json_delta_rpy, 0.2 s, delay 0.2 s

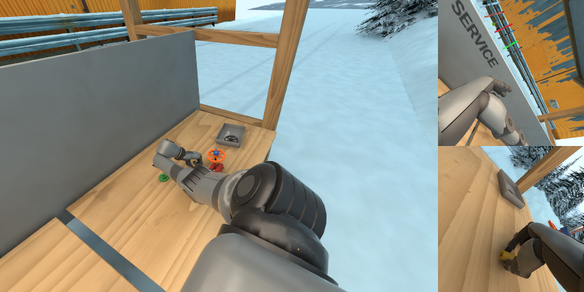R 493 -567 18, -24 3 -97, -45 -89 8, 3, tips 15 32 123, 25 59 125, 6 44 70, -13 40 62. L 533 320 628, 31 -95 10, -92 -27 30, 96, tips 17 13 122, 29 -106 123, 6 -107 125, -18 -107 121. Base. Head -62 41. Camera 90 -74 706, 36 -67 -65, -88 -47 0

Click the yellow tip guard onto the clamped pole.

{"right": {"position": {"x": -0.7, "y": 3.3, "z": 10.5}, "rotation": {"roll": 0.0, "pitch": 0.0, "yaw": -0.5}, "grip": 0.00, "thumb": {"thumb_x": 0.0, "thumb_y": -1.7, "thumb_z": 0.1}, "index": {"index_x": 0.0, "index_y": 1.1, "index_z": 0.2}, "middle": {"middle_x": 0.0, "middle_y": 0.0, "middle_z": -1.7}, "ring": {"ring_x": 0.0, "ring_y": 1.0, "ring_z": -0.4}}}
